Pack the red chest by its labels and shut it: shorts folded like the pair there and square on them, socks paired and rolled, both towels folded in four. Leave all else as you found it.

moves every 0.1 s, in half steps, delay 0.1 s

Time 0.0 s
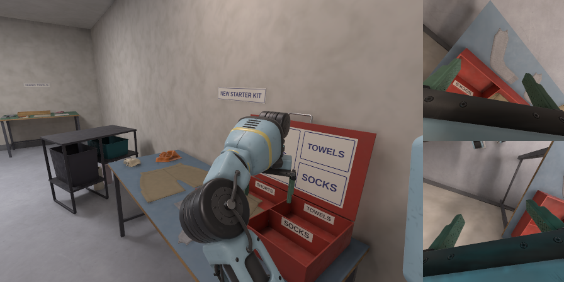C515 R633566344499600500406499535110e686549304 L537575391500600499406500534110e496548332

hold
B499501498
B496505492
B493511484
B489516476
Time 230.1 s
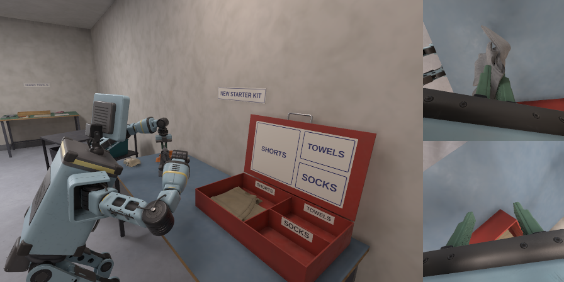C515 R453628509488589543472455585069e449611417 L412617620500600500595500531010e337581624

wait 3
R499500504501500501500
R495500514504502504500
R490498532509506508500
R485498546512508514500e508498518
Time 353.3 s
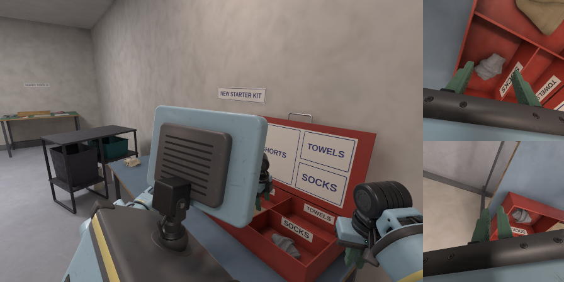C515 R586603358508597524405500532013e579587278 L554624463515598510563483576068e470582461

L473460500497488500500
L493486499500496500503
hold
hold
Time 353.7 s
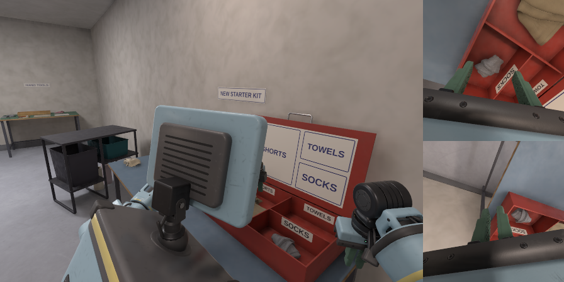C515 R586603358508597524405500532013e579587278 L548615463514598510555483582071e465578462

hold
hold
hold
B500502500
B500504500
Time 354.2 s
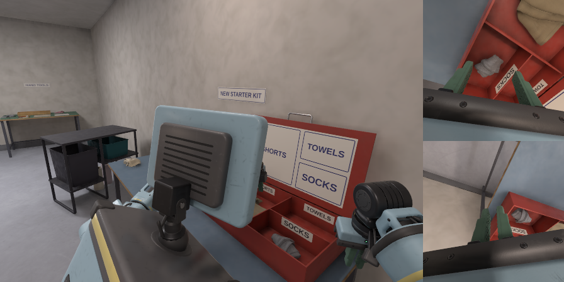C515 R586603358508597524405500532013e579587278 L548615463514598510555483582071e465578462

B500505500
B500507500
B500509500
B500511500
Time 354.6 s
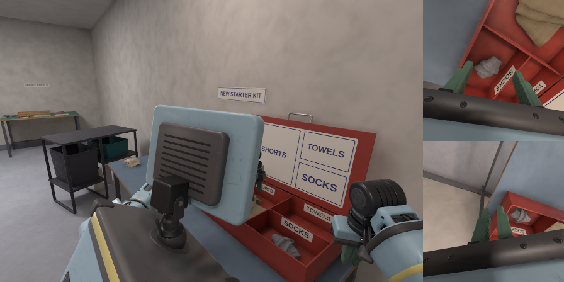C515 R584603360508597524405500532013e577587280 L547615465514598510555483582071e464578464

B500512500
L499500501 B499514500
B499516500
B500518499
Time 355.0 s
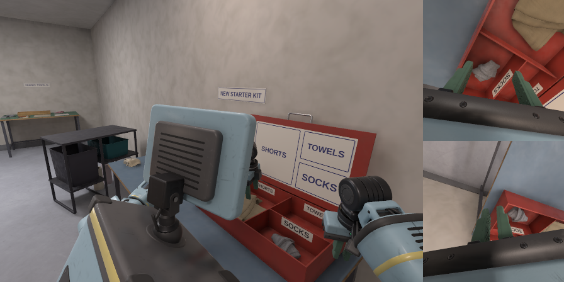C515 R581603365508597524405500532013e574587284 L543615470514598510555483582071e460578468

B500519499
B500521500
B500522500
B499523500
